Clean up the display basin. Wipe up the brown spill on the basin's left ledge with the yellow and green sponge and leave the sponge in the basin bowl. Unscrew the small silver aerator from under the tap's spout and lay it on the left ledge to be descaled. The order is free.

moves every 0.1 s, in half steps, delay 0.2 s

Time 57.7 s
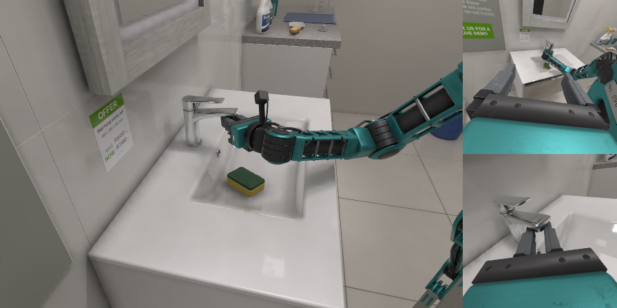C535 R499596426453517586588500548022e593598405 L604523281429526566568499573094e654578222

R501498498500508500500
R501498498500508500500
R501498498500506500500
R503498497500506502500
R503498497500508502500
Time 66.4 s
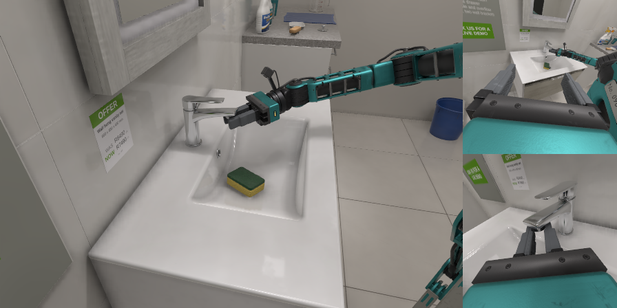C535 R498596423410518460459500591022e619567444 L604523281429526566568499573094e654578222

R500498500500508500500
R500498500500508500500
R500498500500508500500
R500498500500508502500
R500498500500508502500
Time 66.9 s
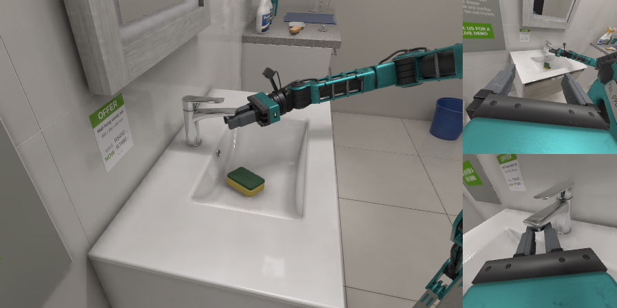C535 R498596423408518465464500593022e620568444 L604523281429526566568499573094e654578222

R502500500500508500500
R502498500500508500500
hold
hold
R502498500500506500500
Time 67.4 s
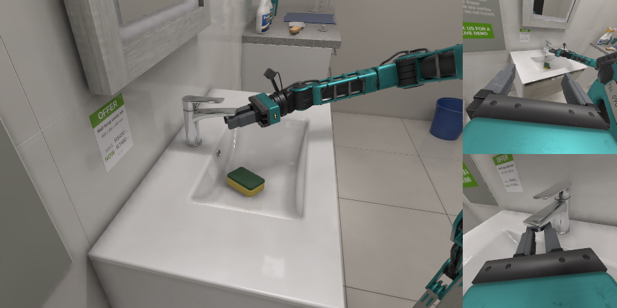C535 R498596423407518469468500595022e621569443 L604523281429526566568499573094e654578222

R502498500500508500500
R502498500500508502500
R502498500500508502500
R502498500500508500500
R502498500500508500500
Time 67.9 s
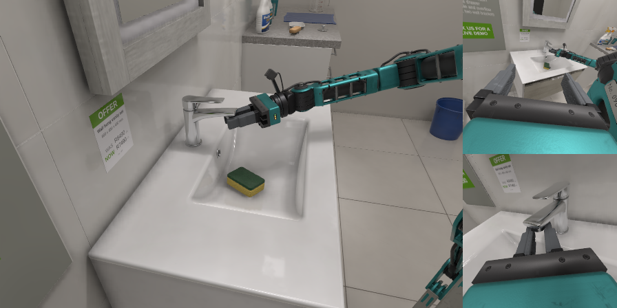C535 R498596423405517472472500596022e621569443 L604523281429526566568499573094e654578222

R502498500500508502500
R502498500500508502500
R502498500500508500500
R500498500500508500500
R500498500500508502500
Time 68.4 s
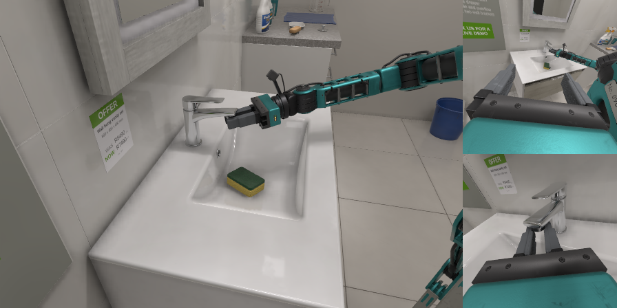C535 R498596423404518478478500597021e622570443 L604523281429526566568499573094e654578222

R500498500500508502500
hold
R500498500502506500500
R500498500502508500500
R500498500500508500500
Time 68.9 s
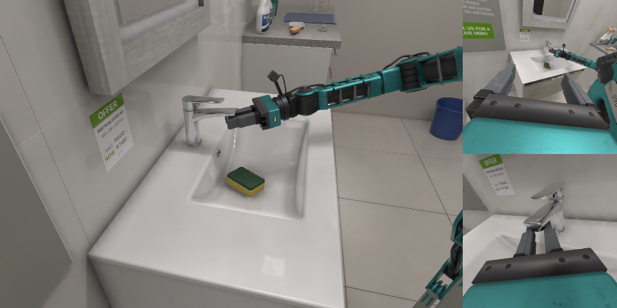C535 R498596423403517483482500598021e623571442 L604523281429526566568499573094e654578222

R500498500500508502500
R500498500500508502500
R500498500500508500500
R500498500500508500500
hold
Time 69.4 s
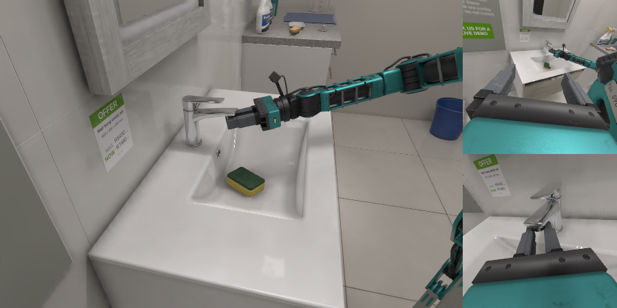C535 R498596423402518488488500599021e623572442 L604523281429526566568499573094e654578222

R500498500500506502500
R500498500500508502500
R500498500500508500500
R500498500500508500500
hold
